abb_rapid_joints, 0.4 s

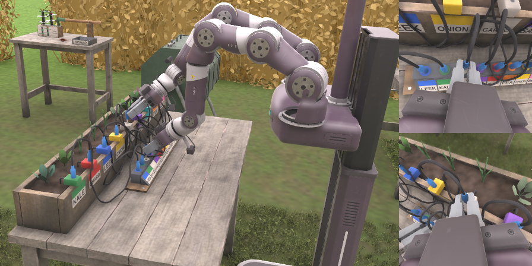R joints -9 62 -1 89 -49 -29 28, 658 -8 176, 64 47 -61, 60 -80 0, 12. L joints -12 56 18 103 0 -46 0, 556 86 88, 72 -15 -67, -20 -98 0, 12. Torso joints 769. Base. Camera 151 1338 716, 16 -91 -39, -98 -20 5
T_ROB_R: MoveAbsJ [-9.4,62.2,-0.8,89.3,-48.7,-28.9,27.5], vmax, fine, tool0;
T_ROB_R: g_MoveTo 12.1;
T_ROB_L: MoveAbsJ [-11.8,56.3,18.5,102.9,0.1,-45.6,-0.1], vmax, fine, tool0;
T_ROB_L: g_MoveTo 11.7;
Set_torso [769.4];
Set_base [0.0,0.0,0.0];

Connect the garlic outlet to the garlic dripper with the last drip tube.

T_ROB_R: MoveAbsJ [-9.4,64.2,-0.6,87.6,-48.5,-28.8,27.3], vmax, fine, tool0;
T_ROB_R: g_MoveTo 6.8;
T_ROB_L: MoveAbsJ [-11.5,58.7,18.7,101.0,-0.6,-45.8,0.4], vmax, fine, tool0;
T_ROB_L: g_MoveTo 6.7;
Set_base [0.0,-0.1,0.0];
